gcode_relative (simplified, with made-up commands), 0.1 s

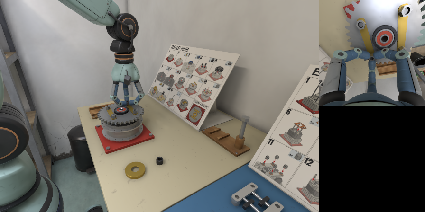R 311 43 93, 0 0 -100, -67 74 1, 11, tips 0 -14 132, 11 6 133, -12 7 133. Base. Camera 108 -483 345, 49 76 -42, 84 -54 1

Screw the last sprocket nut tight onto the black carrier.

G91 G1 X0.0 Y0.0 Z0.0 A0.0 B0.0 C-9.9 S0.0
M100 (thumb) 0.0 2.4 -1.5
M100 (index) -2.6 -1.1 -1.7
M100 (middle) 2.4 -1.3 -2.9
